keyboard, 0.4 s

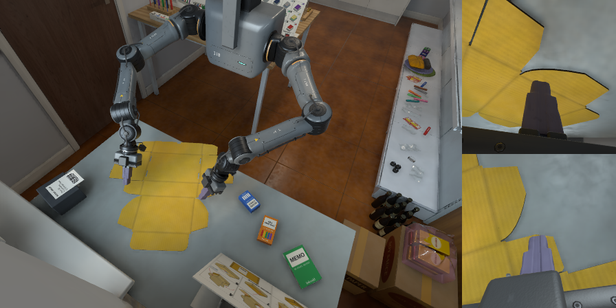R -381 884 523, -11 77 -63, -98 0 18, 0. L -60 888 465, -45 86 -22, 44 0 -90, 0. Base. Camera 1705, 5 79 61, 100 -6 0

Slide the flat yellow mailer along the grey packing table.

R> d1 f2 s13 e1
